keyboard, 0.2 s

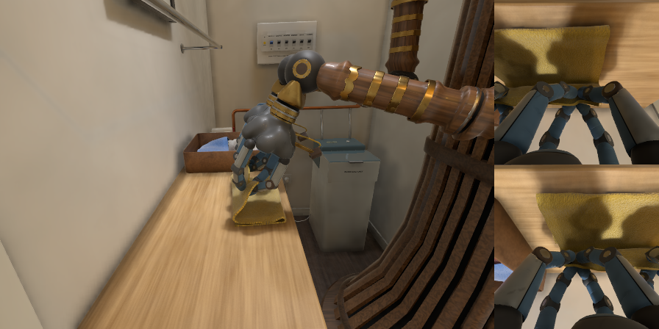R -12 264 678, -46 89 0, -64 -33 -70, 9, tips 0 -17 178, 14 -2 176, -1 12 175, -11 1 174. L -13 263 534, -46 89 1, 62 33 -71, 8, tips 0 16 176, 14 3 175, 0 -12 174, -10 -1 173. Base. Camera 1202, -1 36 93, 100 3 0

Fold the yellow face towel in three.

R> d12 f7 s1 j5 x9 L> d12 f7 s1 j5 x8
